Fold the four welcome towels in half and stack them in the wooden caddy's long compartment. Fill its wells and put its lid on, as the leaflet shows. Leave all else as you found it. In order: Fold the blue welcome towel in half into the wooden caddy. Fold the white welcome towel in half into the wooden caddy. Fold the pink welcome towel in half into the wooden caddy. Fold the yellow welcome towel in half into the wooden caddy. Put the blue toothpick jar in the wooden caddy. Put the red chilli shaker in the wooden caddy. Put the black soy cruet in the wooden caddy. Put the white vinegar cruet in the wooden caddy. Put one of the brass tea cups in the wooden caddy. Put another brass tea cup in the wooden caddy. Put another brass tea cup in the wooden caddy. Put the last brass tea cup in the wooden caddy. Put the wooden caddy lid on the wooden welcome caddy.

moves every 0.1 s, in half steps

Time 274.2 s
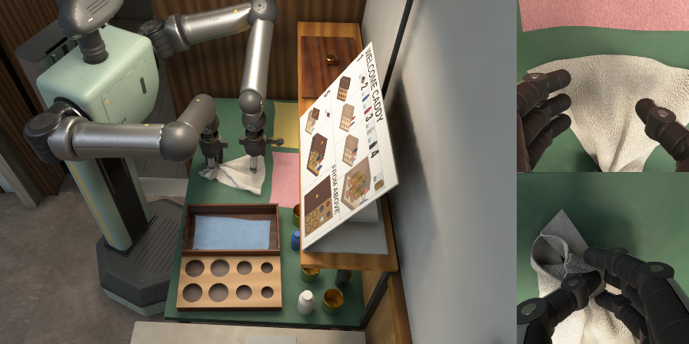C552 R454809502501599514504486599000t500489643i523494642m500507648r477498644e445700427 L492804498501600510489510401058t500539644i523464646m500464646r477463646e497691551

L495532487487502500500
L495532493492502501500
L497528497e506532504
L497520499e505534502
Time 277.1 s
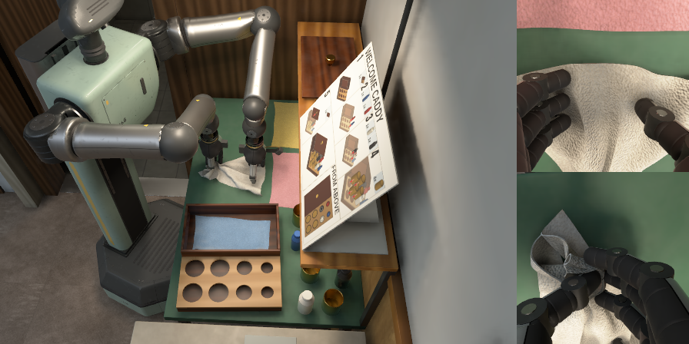C552 R454808502501599514504486599000t500489643i523494642m500507648r477498644e445701427 L492813495500600502488502401058t500539645i523464646m500463647r477463646e498701554

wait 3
L497500499
L497502499m500500499
hold
hold
L498504501i500499500
hold
Li500499501m500500501
L498502501t500501501
hold
hold
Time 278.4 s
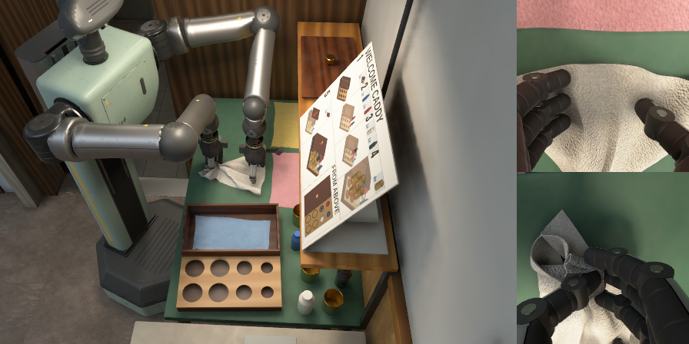C552 R454809502501599514504486599000t500489643i523494642m500507648r477498644e445701427 L492813495500600502488502401057t500538645i523464647m500463647r477463646e498701555

hold
Lt500497500i500503500m500504500r500503500
Lt500493500i500507500m500507500r500507500
Lt500490500i500510500m500510500r500510500
Lt500488500i500512500m500512500r500512500
Lt500501500i500512500m500513500r500512500
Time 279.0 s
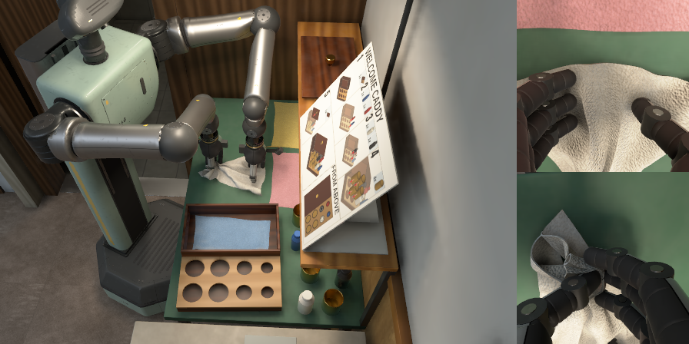C552 R454809502501599514504486599000t500489643i523494642m500507648r477498644e445701427 L492813495501600501488501401046t500534645i523470647m500470647r477471646e498701555

Li500513499m500513499r500512500
L496502501t500497499i500502499m500501499r500499500
Lt500489498i500502499m500502499r500500499
Lt500482496i500503498m500504498r500502498
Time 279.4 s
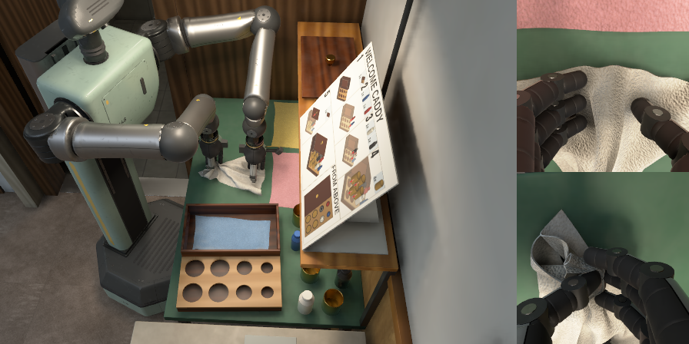C552 R454809502501599514504486599000t500489643i523494642m500507648r477498644e445701427 L492813495500600501488501401040t500534645i523477646m500477646r477478646e498701555

L496502501t500479495i500506498m500507498r500506498
Li500507499m500508498r500506499
L497502499t500489497i500506499m500507499r500506499
Lt500493498i500506499m500507499r500506499
